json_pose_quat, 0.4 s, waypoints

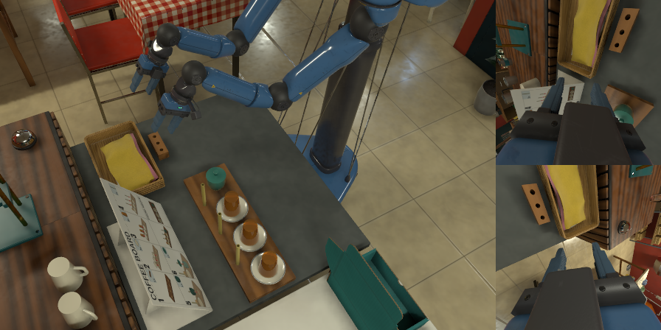R 721 -130 1035, 56 0 -83, 83 0 56, 52. L 720 73 1035, 56 0 -83, -83 -1 -56, 53. Base. Camera 949 1028 2130, -30 -51 -81, -88 47 3
{"right": {"position": [0.721, -0.130, 1.035], "rotation": [0.205, 0.676, 0.676, 0.207], "gripper": 0.052}, "left": {"position": [0.720, 0.073, 1.035], "rotation": [0.206, -0.679, 0.674, -0.205], "gripper": 0.053}, "base": [0.000, 0.000, 0.000]}

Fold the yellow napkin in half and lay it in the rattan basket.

{"right": {"position": [0.647, -0.137, 1.033], "rotation": [0.208, 0.676, 0.675, 0.211], "gripper": 0.071}, "left": {"position": [0.646, 0.072, 1.032], "rotation": [0.209, -0.678, 0.674, -0.208], "gripper": 0.071}}
